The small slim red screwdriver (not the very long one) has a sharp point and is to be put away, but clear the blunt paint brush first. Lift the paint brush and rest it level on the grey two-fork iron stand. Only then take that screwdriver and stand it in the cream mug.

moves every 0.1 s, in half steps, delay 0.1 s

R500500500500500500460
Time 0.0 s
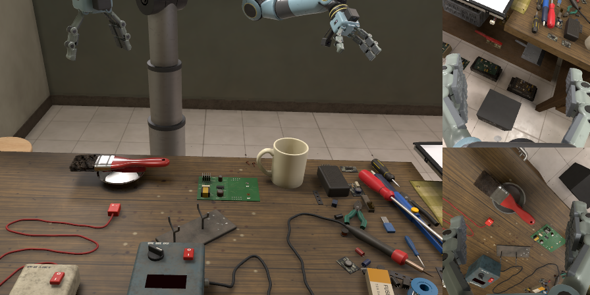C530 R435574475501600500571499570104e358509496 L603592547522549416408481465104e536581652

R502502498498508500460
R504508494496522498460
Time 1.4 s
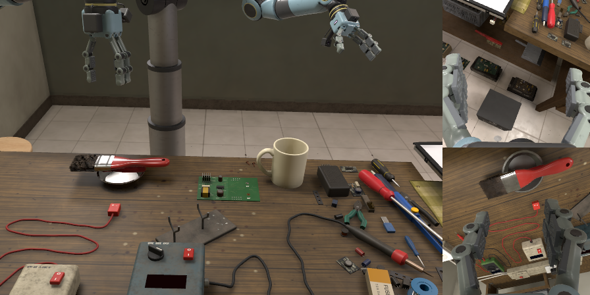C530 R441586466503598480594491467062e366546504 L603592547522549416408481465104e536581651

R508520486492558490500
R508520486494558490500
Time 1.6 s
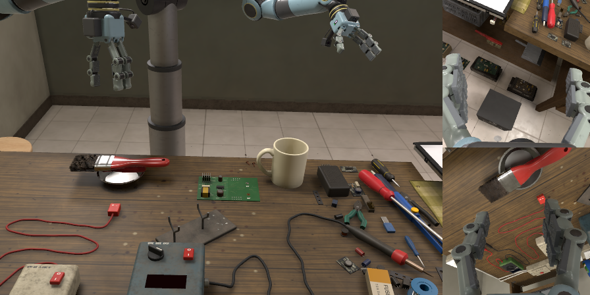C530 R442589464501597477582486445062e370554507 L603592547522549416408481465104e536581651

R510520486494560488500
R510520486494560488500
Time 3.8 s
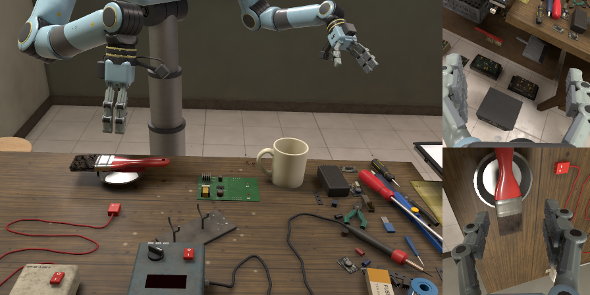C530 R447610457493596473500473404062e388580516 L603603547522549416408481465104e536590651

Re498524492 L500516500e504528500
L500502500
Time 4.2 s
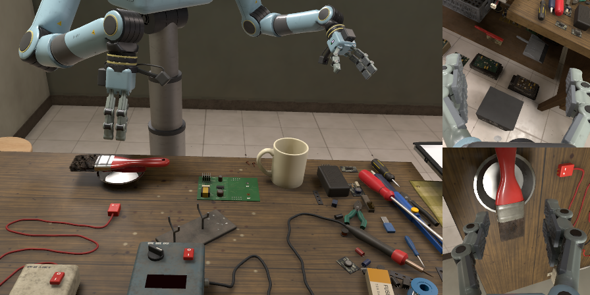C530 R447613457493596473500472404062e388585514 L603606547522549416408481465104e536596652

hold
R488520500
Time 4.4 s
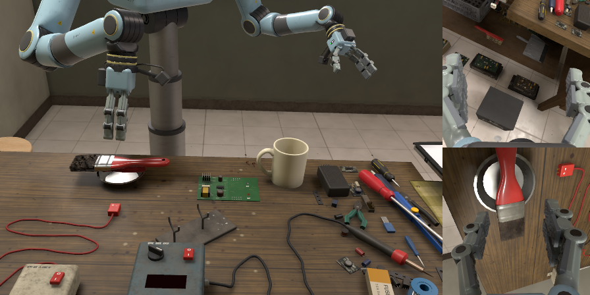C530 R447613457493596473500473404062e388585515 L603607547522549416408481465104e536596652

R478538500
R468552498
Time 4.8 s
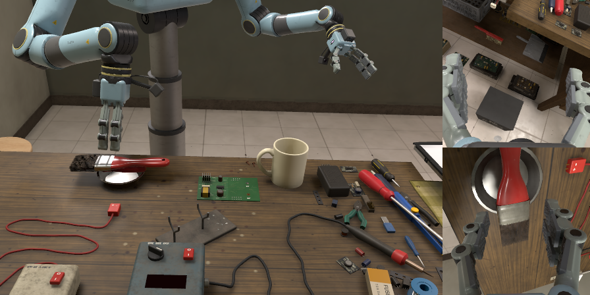C530 R442621457493596473500473404062e383585517 L603607547522549416408481465104e536596652

R484544494
R492536492
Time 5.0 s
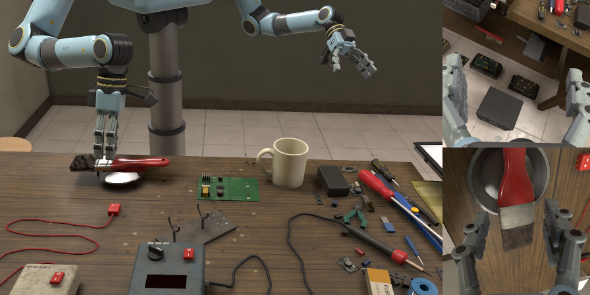C530 R440627456493596473500473404062e381584518 L603607547522549416408481465104e536596652

R494530494
R498518496
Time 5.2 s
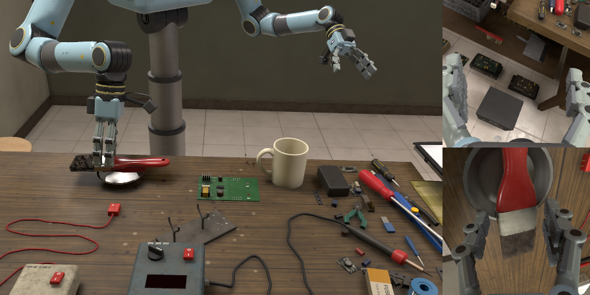C530 R439630456493596473500473404062e380585519 L603607547522549416408481465104e536596652

hold
hold
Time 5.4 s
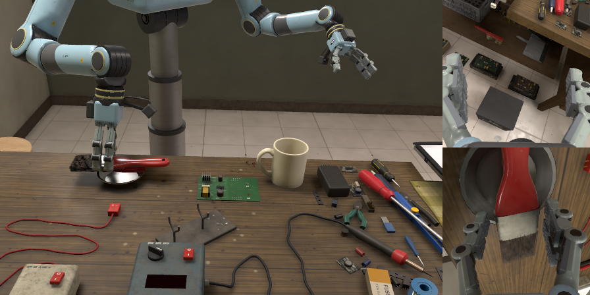C530 R439632455493596473500473404062e381586520 L603607547522549416408481465104e536596652

hold
hold
R498500500500500500460
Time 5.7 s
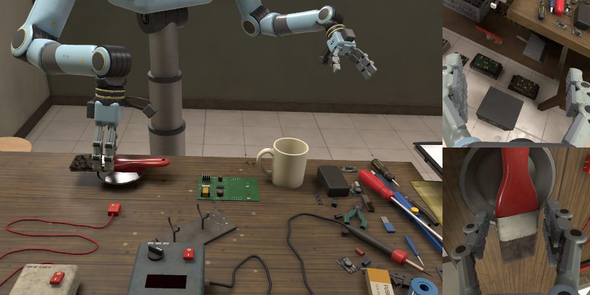C530 R439632455493596473500473404062e381586520 L603607547522549416408481465104e536596652

R498500500500500500460
R500498500500500500460
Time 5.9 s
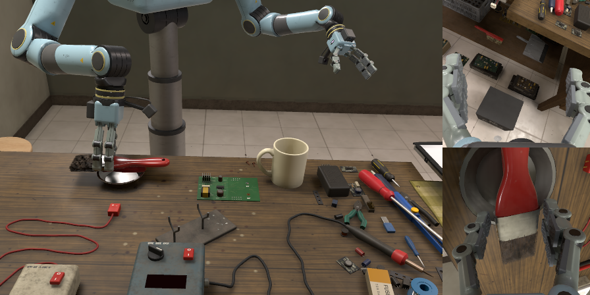C530 R439632455493596473500473404055e381586520 L603607547522549416408481465104e536596652

R500498502500500500460
R500498502500500500490
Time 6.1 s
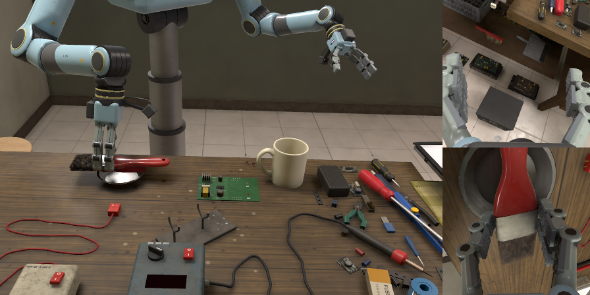C530 R439632455493596473500473404050e381586520 L603607547522549416408481465104e536596652

R500500502500500500490
R500496500500500500490
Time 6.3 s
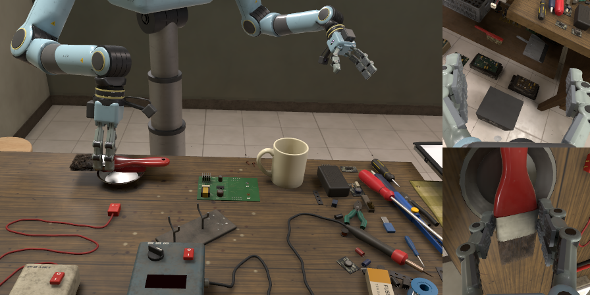C530 R439632455493596473500473404049e381586520 L603607547522549416408481465104e536596652

R500478500
R500456500
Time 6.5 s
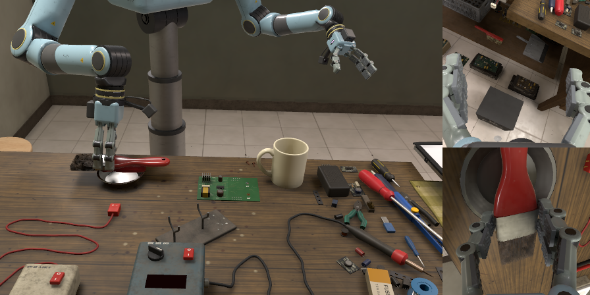C530 R439630455493596473500473404049e380585520 L603607547522549416408481465104e536596652

R504434498
R512424490498498500500
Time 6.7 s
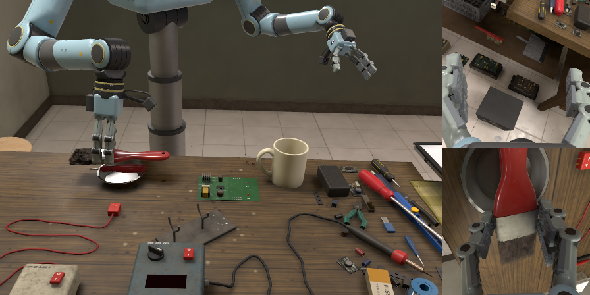C530 R439626455493596473500472404049e380584518 L603607547522549416408481465104e536596652

R538426466496494498500
R567438441496490496500
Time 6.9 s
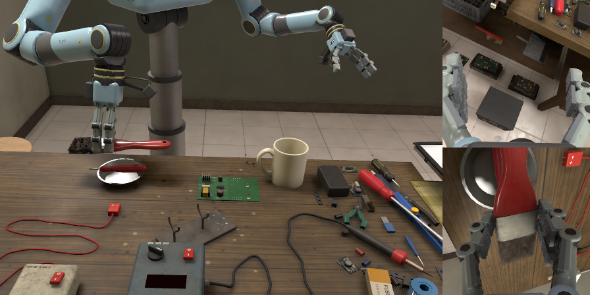C530 R441618454493596472501472404049e379581515 L603607547522549416408481465104e536596652

R587450423496486496500
R595460419494480498500
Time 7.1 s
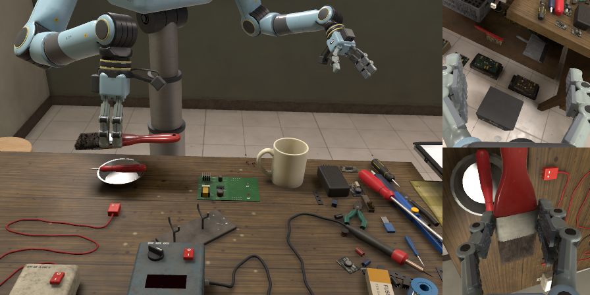C530 R448612447496596471504471404049e387582511 L603607547522549416408482465104e536596652

R597468417494476500500
R597474417496472502500
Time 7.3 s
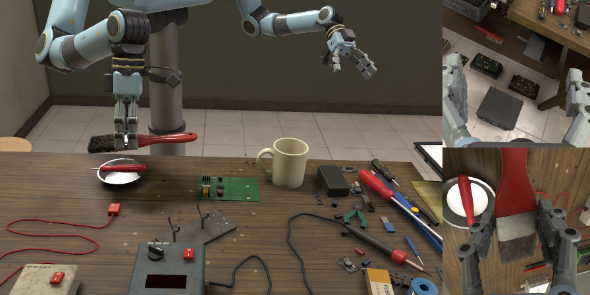C530 R458609439499595469511470405049e401584508 L603607547522549416408481465104e536596652

R597482417496466502500
R599490417496460504500
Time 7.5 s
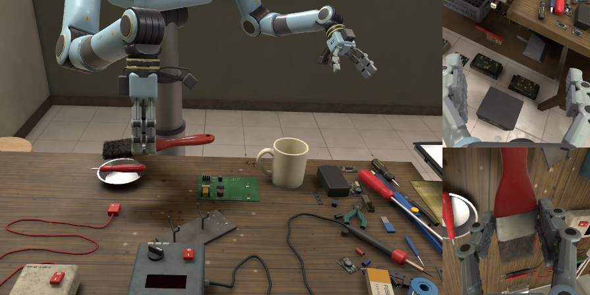C530 R468606430501595469521469407049e415582504 L603607547522549416408481465104e536596652

R597496417496456506500
R593500419496454508500
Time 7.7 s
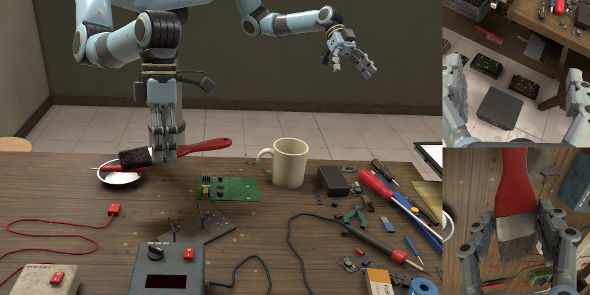C530 R478605421504595469535469411049e426578501 L603607547522549416408481465104e536596652

R581504431496458508500
R563506445496464506500
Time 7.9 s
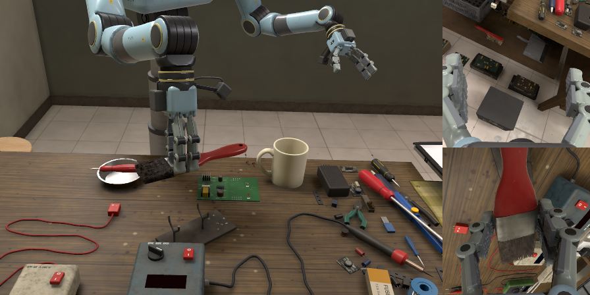C530 R487606413506595469549470418049e437570497 L603607547522549416408481465104e536596652

R536504470496478504500
hold
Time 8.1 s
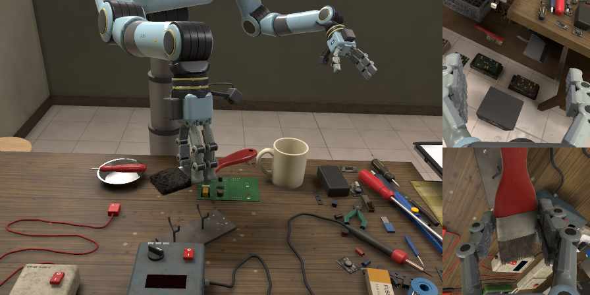C530 R493606408507595469559471424049e445562494 L603607547522549416408481465104e536596652

R500500500
hold
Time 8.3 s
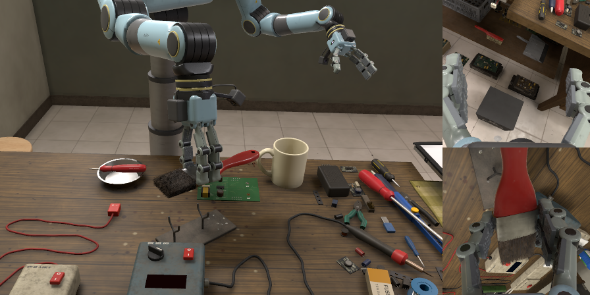C530 R494606408507594468560470426049e447560493 L603607547522549416408481465104e536596652

R498504500
R490522494502500500500
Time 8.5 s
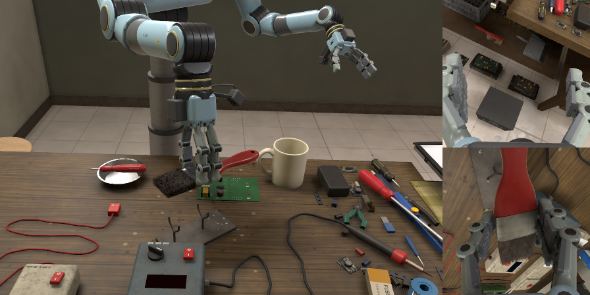C530 R494606408507594468560470426049e447560493 L603607547522549416408481465104e536596652

R482544490502498500500
R478560488502498500500
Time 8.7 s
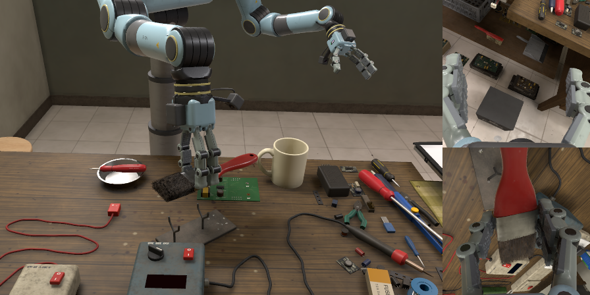C530 R493609407507595469560471425049e447560493 L603607547522549416408481465104e536596652

R480568490502498502500
R488560494
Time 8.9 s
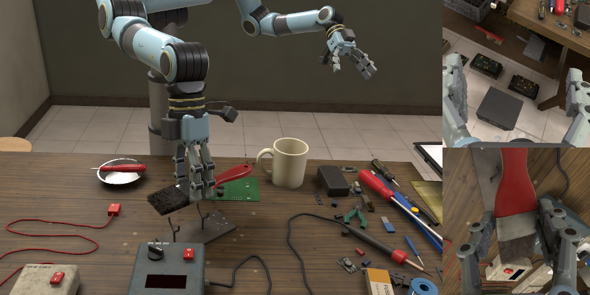C530 R490616406507595470561472426049e446559492 L603607547522549416408481465104e536596652

R498548498500500500500
R502534502
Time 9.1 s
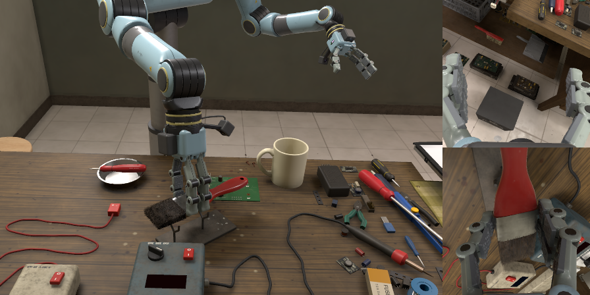C530 R489622405507595470561472426049e447557491 L603607547522549416408481465104e536596652

R500524502
R498512500
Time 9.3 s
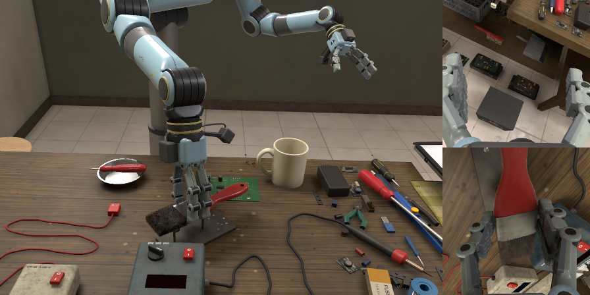C530 R490625405507595470561472426049e448555491 L603607547522549416408481465104e536596652

hold
hold
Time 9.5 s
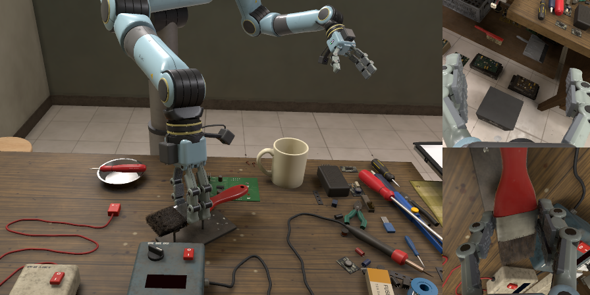C530 R490626405507595469561471426049e448555491 L603607548522549416408481465104e536596652

hold
R498508502502500500510
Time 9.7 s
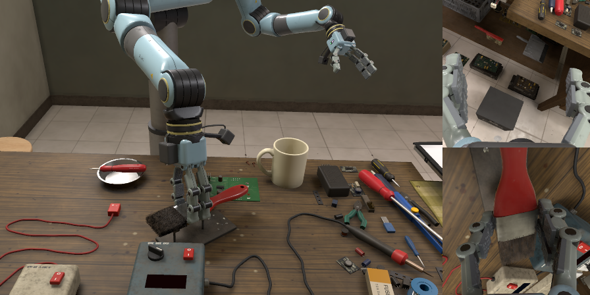C530 R490626405507595469561471426049e448555491 L603607547522549416408481465104e536596652

hold
hold
